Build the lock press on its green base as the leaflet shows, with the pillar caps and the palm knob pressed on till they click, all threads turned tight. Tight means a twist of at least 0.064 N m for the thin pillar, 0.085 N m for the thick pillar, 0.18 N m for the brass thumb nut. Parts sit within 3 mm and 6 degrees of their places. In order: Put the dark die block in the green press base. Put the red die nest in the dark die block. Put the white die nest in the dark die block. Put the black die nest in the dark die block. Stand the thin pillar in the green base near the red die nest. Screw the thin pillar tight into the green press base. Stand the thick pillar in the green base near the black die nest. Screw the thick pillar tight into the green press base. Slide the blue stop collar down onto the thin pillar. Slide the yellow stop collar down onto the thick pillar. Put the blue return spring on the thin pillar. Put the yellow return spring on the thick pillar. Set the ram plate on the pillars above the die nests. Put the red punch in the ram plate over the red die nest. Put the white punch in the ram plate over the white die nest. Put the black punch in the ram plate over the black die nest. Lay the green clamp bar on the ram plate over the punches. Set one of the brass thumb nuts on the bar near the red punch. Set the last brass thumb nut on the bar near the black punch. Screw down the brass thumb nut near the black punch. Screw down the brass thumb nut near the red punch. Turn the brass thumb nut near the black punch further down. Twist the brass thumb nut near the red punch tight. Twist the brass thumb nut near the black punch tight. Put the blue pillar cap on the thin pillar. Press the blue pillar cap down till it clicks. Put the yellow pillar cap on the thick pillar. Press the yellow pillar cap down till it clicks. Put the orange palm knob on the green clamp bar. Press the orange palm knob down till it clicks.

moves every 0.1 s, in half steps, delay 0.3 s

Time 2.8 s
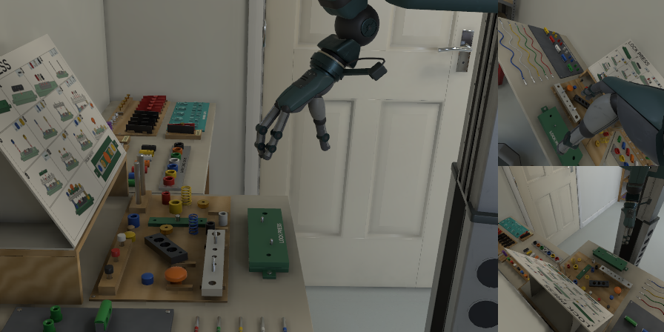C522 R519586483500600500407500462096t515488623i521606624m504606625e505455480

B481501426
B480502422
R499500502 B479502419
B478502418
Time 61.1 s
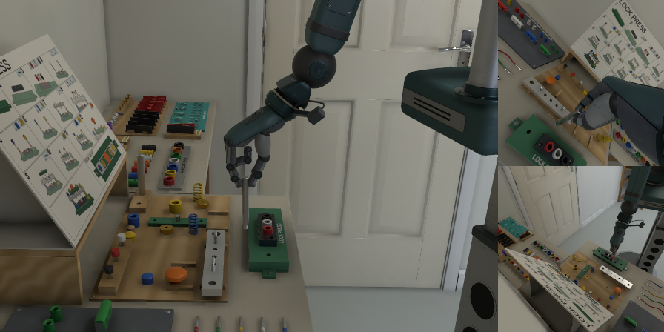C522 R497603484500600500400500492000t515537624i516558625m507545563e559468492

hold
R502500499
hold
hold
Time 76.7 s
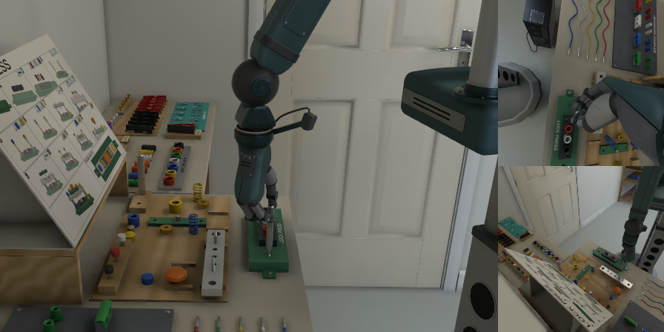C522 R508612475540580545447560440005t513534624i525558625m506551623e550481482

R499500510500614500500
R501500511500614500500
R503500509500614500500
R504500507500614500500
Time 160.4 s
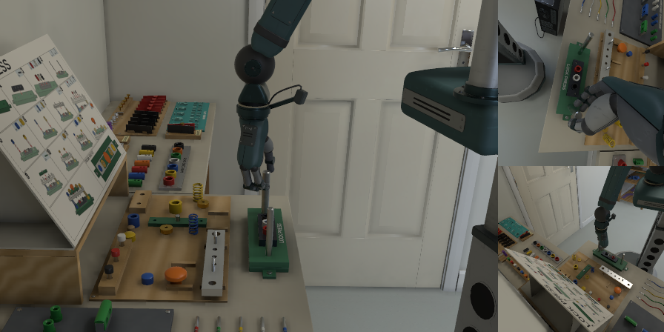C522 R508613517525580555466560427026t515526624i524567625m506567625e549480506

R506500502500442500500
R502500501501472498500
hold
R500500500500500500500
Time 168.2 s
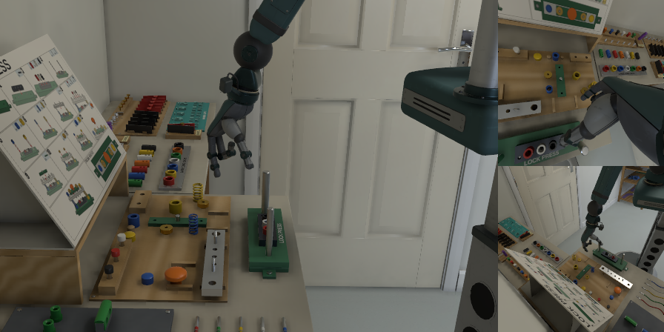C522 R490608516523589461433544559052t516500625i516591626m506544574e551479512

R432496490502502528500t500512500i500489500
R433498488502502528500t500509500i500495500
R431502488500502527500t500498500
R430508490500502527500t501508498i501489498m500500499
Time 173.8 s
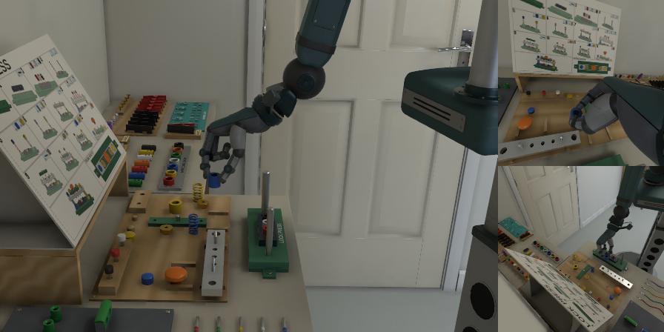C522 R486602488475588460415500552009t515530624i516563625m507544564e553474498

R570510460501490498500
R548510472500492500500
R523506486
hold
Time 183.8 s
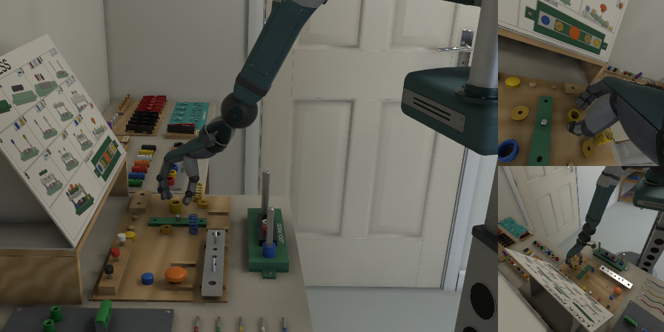C522 R460632527487597478415500552037t515521624i523573626m506572626e539507516

hold
Rt500505500i500493499m500494499
hold
hold
Rt500504500i500496500m500496500
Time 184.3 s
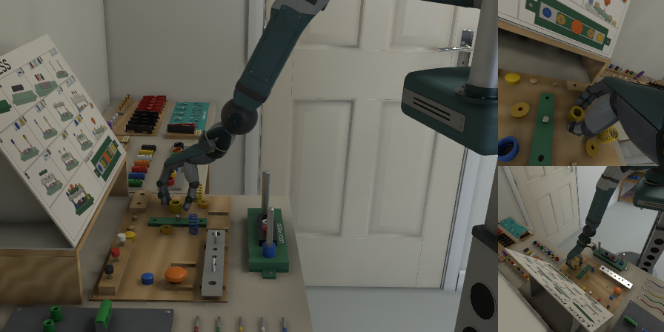C522 R460634526487597478415500552037t515521624i523573626m506572626e539509516

Rt500504500i500496500m500496500
Rt500504500m500496500
Rt500501500i501500500m501500500
Rt500506498i500498499m500499499
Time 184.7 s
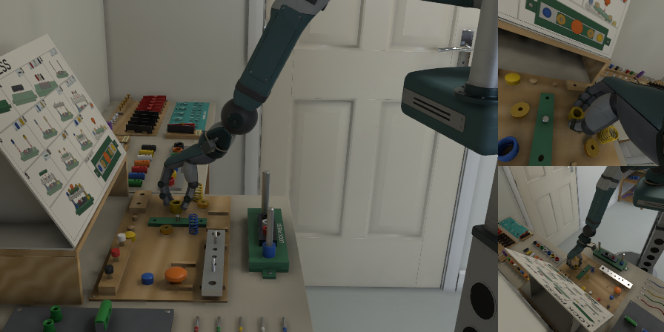C522 R460634526487597478415500552025t515526624i523566625m506566625e539509516

Rt501511497i499496499m500497498
Rt501513497i499494499m500494498
R500496500i499494498m500494498
R502472501i499493498
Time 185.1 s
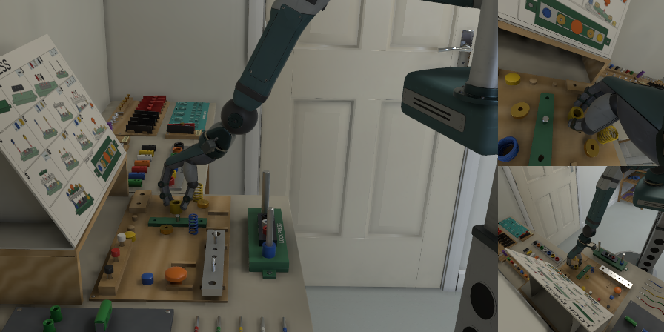C522 R460634526487597478415500552023t515527625i524565625m506565625e539509516

R504444499m500494498
R511416499t501512497
R520402495
R538402492
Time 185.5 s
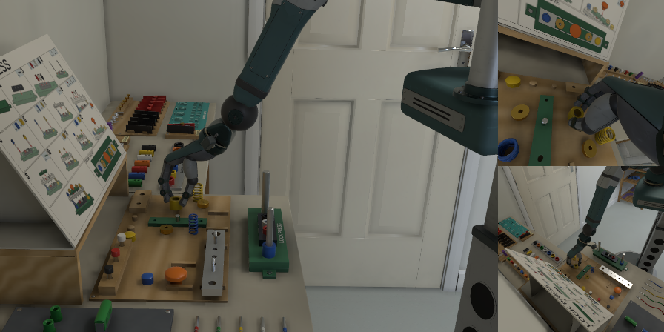C522 R461630527487597478415500552021t515529624i524564625m506564625e539507516

R558412488
R577430485
R592452483
R602474480
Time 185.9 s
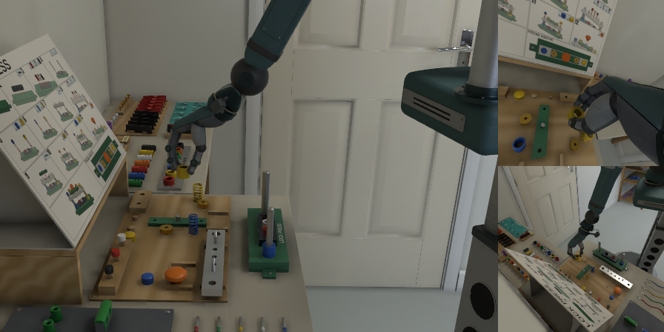C522 R467611526486597478415500552021t516529624i524564625m507564625e546489515

R606492479498502499500
R606500479
R599504481
R584510483501500498500
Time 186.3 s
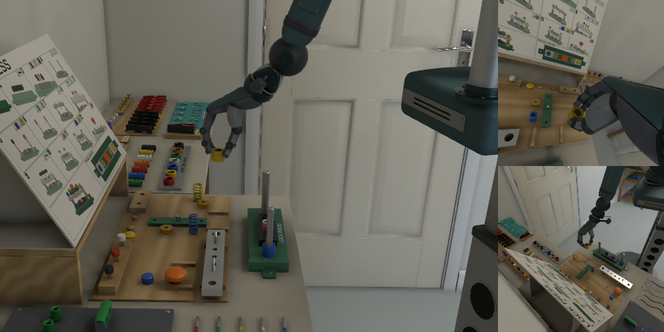C522 R486602522486597478415499553021t516529624i524564625m507564625e556474513

R566514488
R537508494
R513502498
hold
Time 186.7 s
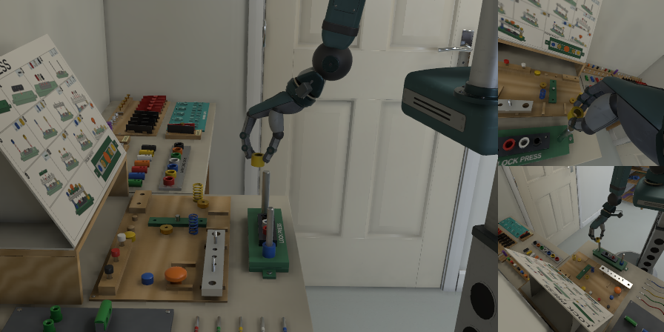C522 R506603518486597478415499553021t516529624i524564625m507564625e561468512

hold
hold
hold
hold
hold
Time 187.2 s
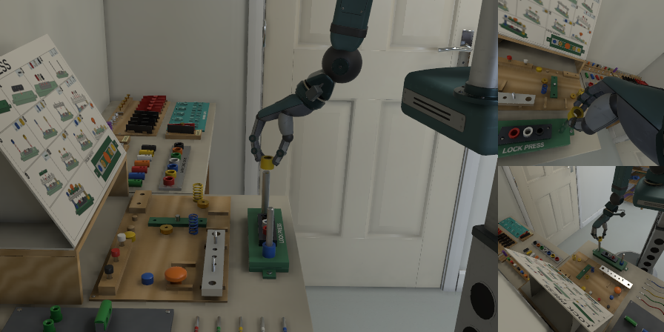C522 R509604518486597478415500553021t516529624i524564625m507564625e561468512

hold
R500508500
R499514502
R499516502
R500518500
R501528498
R498542499
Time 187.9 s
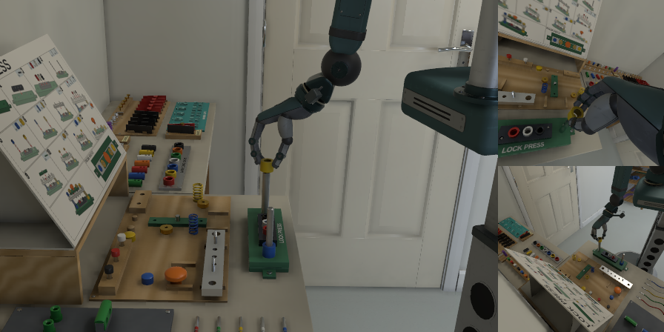C522 R509605518486597478415500553021t516529624i524564625m507564625e560469513

R500556500
R500562500
R500564500
R500564500
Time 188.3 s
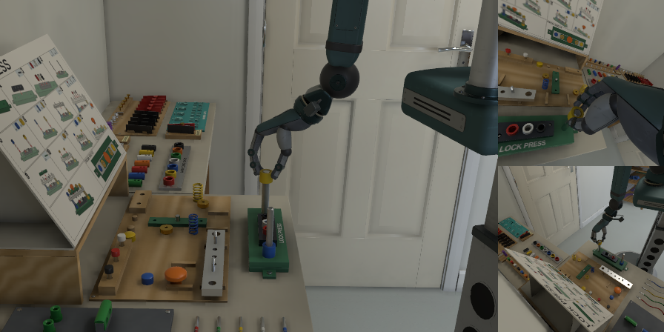C522 R508613518486597478415500553021t516529624i524564625m507564625e555474514

R500552500
R502536501
R502518501
hold
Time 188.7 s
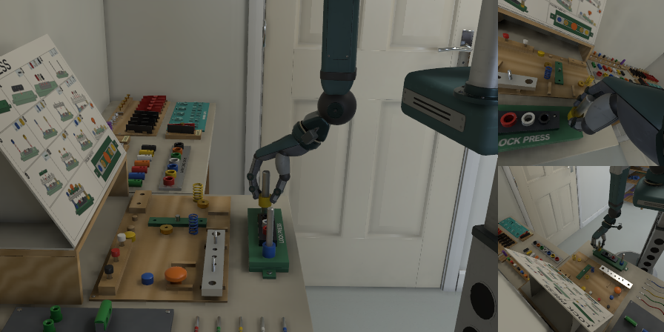C522 R508626518487597478415500553021t516529624i524564625m507564625e547487516

hold
R500500500
Rt501509498i499496499m499496499
Rt500503500i500499500m500498500
Rt500499500i500501500m500501500
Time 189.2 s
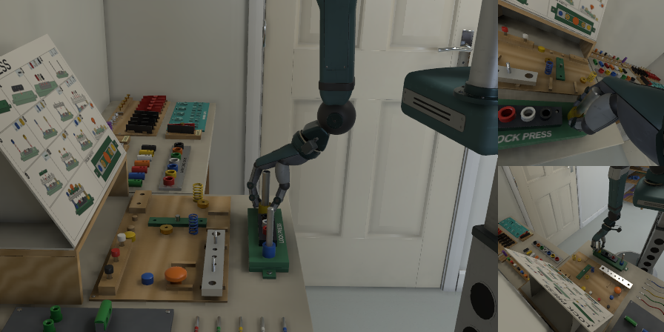C522 R508630518486597478415500553021t516528624i524564625m507564625e545492516

Rt500497500i500503500m501503500
Rt500495500i500505500m500505500
Rt500494500i500506500m500507500
Rt500496500i500504500m500505500
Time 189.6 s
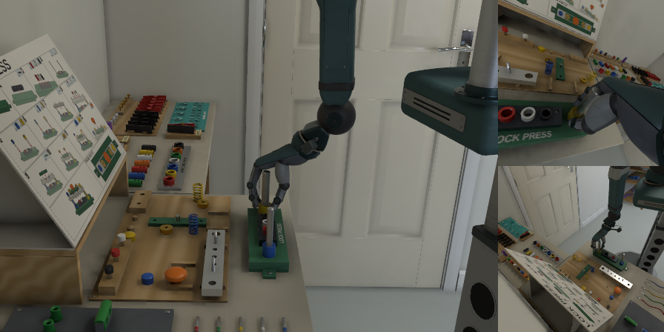C522 R508630518486597478415500553023t516527625i524565625m506565625e545492516

hold
hold
hold
R500496500
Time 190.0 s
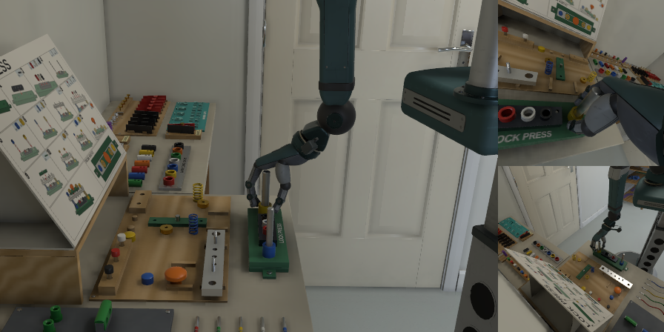C522 R508630518486597478415500553034t515522625i524571625m507571625e545492516

R500474500
R498446499
R493418496500498500500
R485400494502494499500
R470398487505488497500
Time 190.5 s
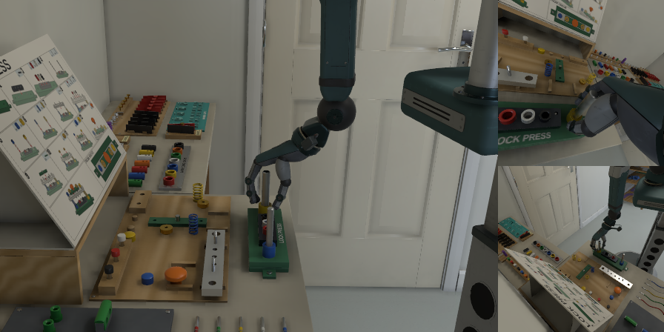C522 R508626518486597478415500553035t515522625i524571625m507572625e546490516

R456406479509480497500
R438426471512474495500
R423450465514468494500
R414478460516466494500
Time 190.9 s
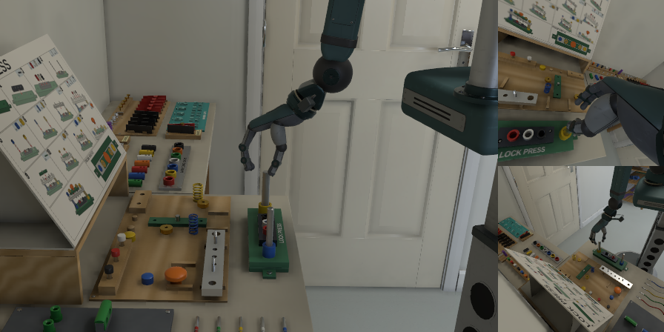C522 R504606516489597480412499548035t515521625i524571625m507572625e557472512

R412500459516466496500
R418530461516468496500
R425556463516470496500
R442582470511478497500
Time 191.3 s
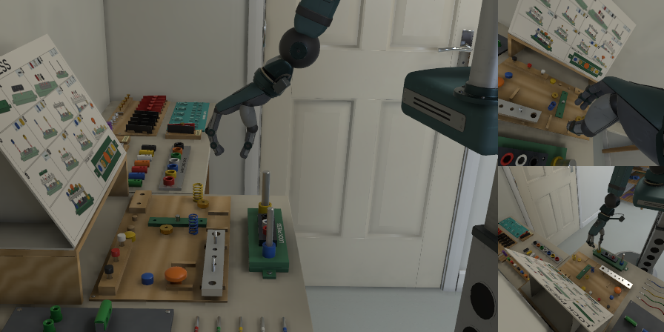C522 R488598509496599490404499527035t515521625i524571625m507572625e560467506

R462594480506486500500
R483588489504492501500
R493570496
R498542499
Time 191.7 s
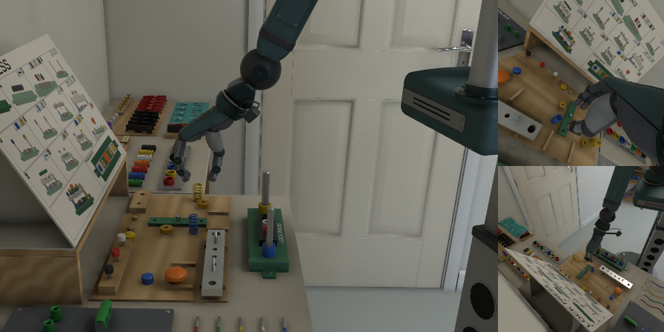C522 R474611503501600499400501508035t515521625i524571625m507572625e549480503

hold
R502502501
hold
hold
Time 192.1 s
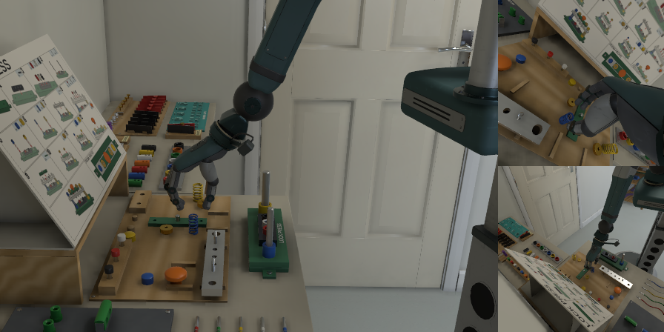C522 R472623502501600500400501505035t515521625i524571625m507572625e542492502

hold
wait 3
R500512500
R502526501
R502532501
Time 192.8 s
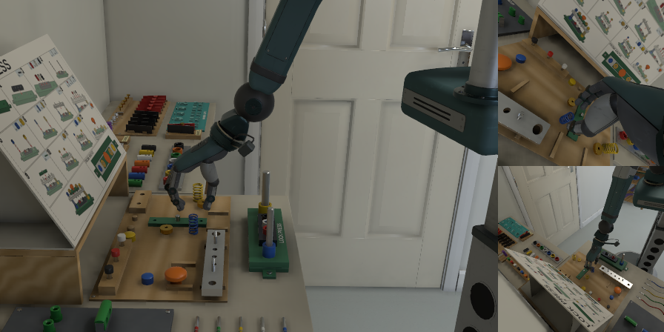C522 R472623502500600500400500505035t515521625i524571625m507572625e542493502

R500532500
R500530500
R502528501
R500516500
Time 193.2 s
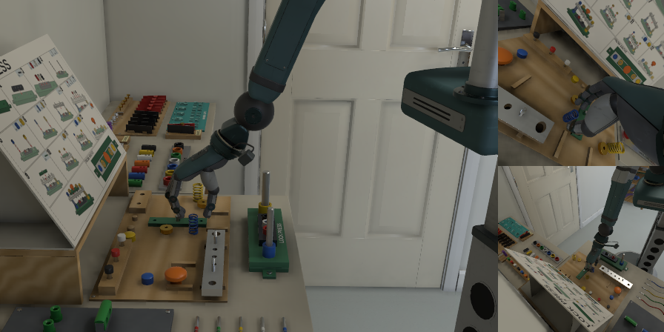C522 R472628502500600500400500505035t515521625i524571625m507572625e541496502

R500506500
hold
hold
Rt500507500i500495500m500495500
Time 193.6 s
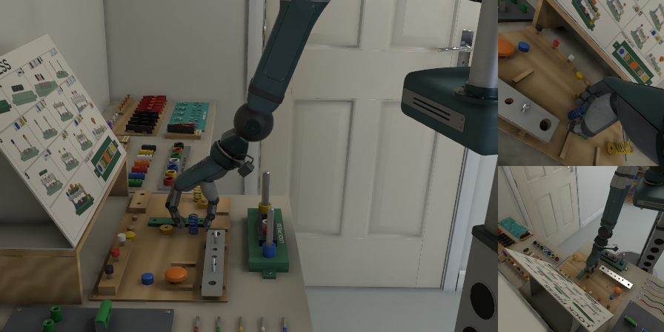C522 R472633502500600500400500505035t515521625i524571625m507572625e539501502

hold
Rm500495500
Rt500505500i500495500m500495500
Rt500505500i500495500m500495500
Ri500495500m500495500
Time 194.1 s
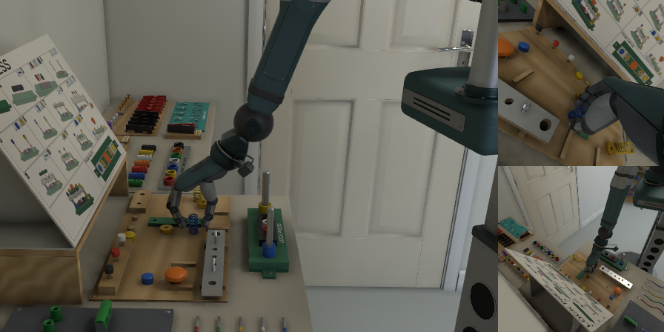C522 R472633502500600500400500505026t515527625i524567625m507568625e539501502

Rt500505500i500495500m500495500
Rt500505500i500495500m500495500
Rt500501500i500499500m500499500
Rt500506498i499498499m499498499
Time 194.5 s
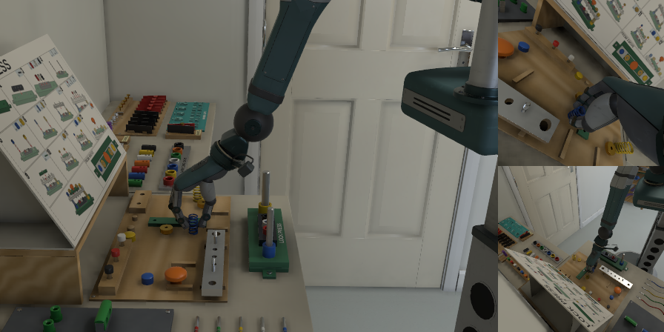C522 R472633502500600500400500505016t516532625i524562625m507563625e539501502

Rt501511496i499496498m499496498
Rt501514495i499494498m499494497
R500496500m500494497
R502474501i499493498m500493497
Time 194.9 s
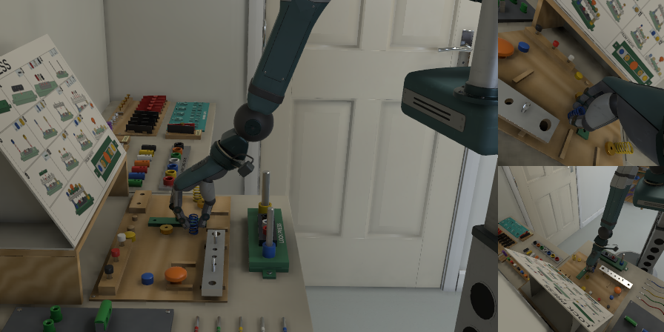C522 R472633502500600500400500505013t516533625i524561626m506561626e539501502

R502446499
R508420494
R516406488500498500500
R527404479500496500500
